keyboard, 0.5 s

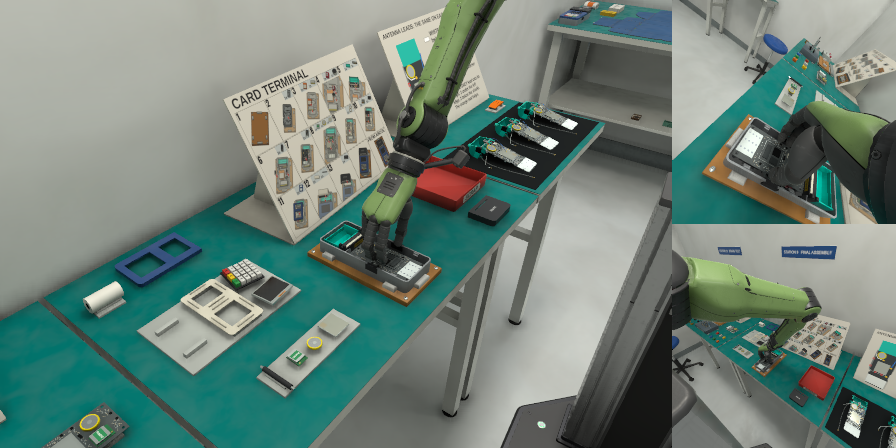R 95 571 748, 1 100 1, -64 2 -77, 43, tips 15 15 125, 24 73 125, 6 74 126, -10 40 66. Base. Camera 1443, 0 57 82, 100 0 0

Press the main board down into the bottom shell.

> x19 thumb 0 8 0 index 0 -8 0 middle 0 -9 0
